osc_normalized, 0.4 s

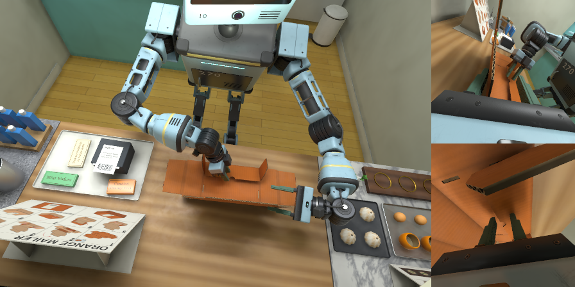R 507 76 33, 16 44 -88, -99 5 -15, 30. L 616 229 146, -15 -96 -24, -96 8 27, 60. Base. Camera 874 2 898, -50 1 -86, -12 99 8

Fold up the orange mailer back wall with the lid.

[0.000, 0.000, 0.000, 0.000, 0.000, 0.000, 0.44, -0.182, 0.020, -0.268, 0.154, -0.491, -0.389, 0.01, 0.000, 0.000, 0.000]
